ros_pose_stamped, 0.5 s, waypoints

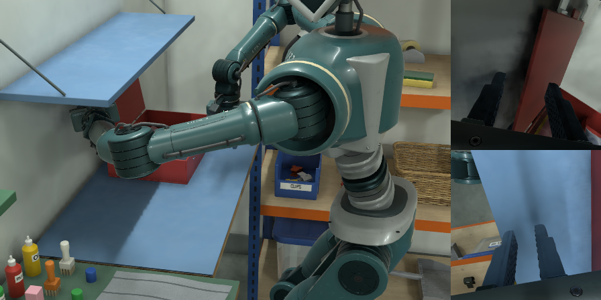R 362 -180 82, -4 -1 -100, 97 23 -4, 21. L 657 29 225, 63 -77 -8, -76 -63 16, 44. Base. Camera -254 1274 799, 36 -83 -42, -92 -40 0
right_pose: {position: {x: 0.3623, y: -0.1804, z: 0.0817}, orientation: {x: -0.621, y: -0.783, z: 0.016, w: 0.010}}
right_gripper: {position: 0.0211}
left_pose: {position: {x: 0.6574, y: 0.0295, z: 0.2249}, orientation: {x: 0.688, y: -0.262, z: 0.586, w: 0.338}}
left_gripper: {position: 0.0443}
base: {forward: 0.0000, left: 0.0000, turn_left: 0.000}

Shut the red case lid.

right_pose: {position: {x: 0.3632, y: -0.1803, z: 0.0821}, orientation: {x: -0.621, y: -0.783, z: 0.015, w: 0.010}}
left_pose: {position: {x: 0.6627, y: 0.0046, z: 0.2249}, orientation: {x: 0.689, y: -0.262, z: 0.586, w: 0.337}}
base: {forward: 0.0005, left: -0.0001, turn_left: 0.000}
